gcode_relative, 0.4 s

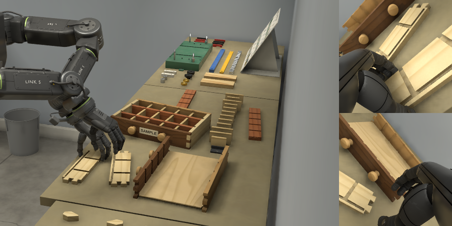R 594 -168 120, 2 1 -100, 98 17 3, 44, tips 13 11 104, 18 68 105, 4 68 105, -10 68 102, -23 70 92. L 494 -33 13, 0 0 -100, -100 1 0, 63, tips 13 -4 105, 18 -78 106, 4 -81 105, -10 -82 102, -24 -82 89. Base. Camera 1022 -1317 720, -20 90 -38, 97 23 4

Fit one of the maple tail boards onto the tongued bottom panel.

T1 G91 G1 X0.0 Y0.0 Z0.0 A0.0 B0.0 C0.0 S44.7
T2 G91 G1 X0.0 Y0.0 Z0.0 A0.0 B0.0 C0.0 S61.2
T2 M100 (thumb) -0.1 -5.8 -0.6
T2 M100 (index) 0.0 4.3 0.0
T2 M100 (middle) 0.0 5.0 0.0
T2 M100 (ring) 0.1 5.8 0.0
T2 M100 (little) 0.1 3.6 1.4
